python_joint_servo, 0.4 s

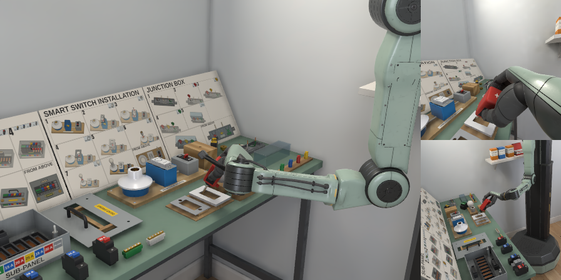R joints -8 -8 104 -73 -89 127, 483 -184 941, 53 -56 -64, -41 -83 38, 35, tips 18 26 148, 31 79 149, 8 81 147, -13 51 68. Torso joints 721. Base. Camera 293 1089 1518, 16 -92 -35, -98 -17 2
arm.servo_j([-0.137, -0.141, 1.820, -1.279, -1.555, 2.215])
arm.gripper.move(0.035)
arm.move_thumb(0.018, 0.026, 0.148)
arm.move_index(0.031, 0.079, 0.149)
arm.move_middle(0.008, 0.081, 0.147)
arm.move_ring(-0.013, 0.051, 0.068)
torso.move(0.721)
base.move(0.000, 0.000, 0.000)

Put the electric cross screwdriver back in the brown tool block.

arm.servo_j([-0.114, -0.127, 1.780, -1.282, -1.528, 2.233])
arm.gripper.move(0.020)
arm.move_thumb(0.024, 0.072, 0.131)
arm.move_index(0.028, 0.060, 0.142)
arm.move_middle(0.007, 0.063, 0.141)
arm.move_ring(-0.013, 0.050, 0.068)
